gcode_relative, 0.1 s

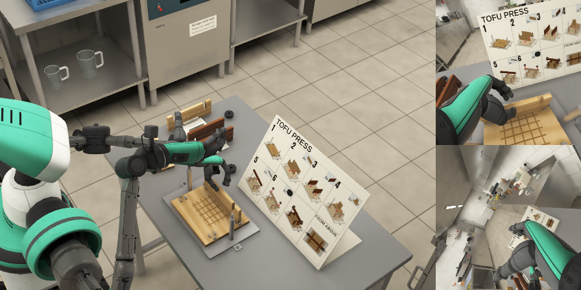R 444 -256 545, 74 67 -4, 64 -72 -26, 96, tips 15 -12 123, 21 106 124, 4 106 125, -13 107 122, -28 104 102. L 593 -136 107, 6 -45 -89, -99 -10 -1, 22, tips 15 -28 124, 23 -65 125, 7 -65 125, -10 -42 57, -22 -41 53. Base. Camera -52 -1056 1409, 40 59 -70, 83 -56 1

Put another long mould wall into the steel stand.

T2 G91 G1 X5.1 Y16.6 Z6.8 A0.0 B0.0 C3.4 S24.4
T2 M100 (little) 0.3 1.1 1.9
